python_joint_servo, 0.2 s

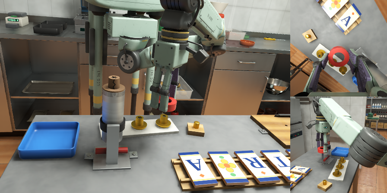R joints -44 110 67 92 68 109 -93, 706 -53 147, 2 -1 -100, 61 -79 2, 56. Torso joints 537. Camera 1185 -294 386, -85 33 -41, 32 94 9
arm.servo_j([-0.767, 1.928, 1.177, 1.599, 1.189, 1.907, -1.632])
arm.gripper.move(0.056)
torso.move(0.537)

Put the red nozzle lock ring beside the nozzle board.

arm.servo_j([-0.804, 1.894, 1.273, 1.657, 1.212, 1.816, -1.511])
arm.gripper.move(0.047)
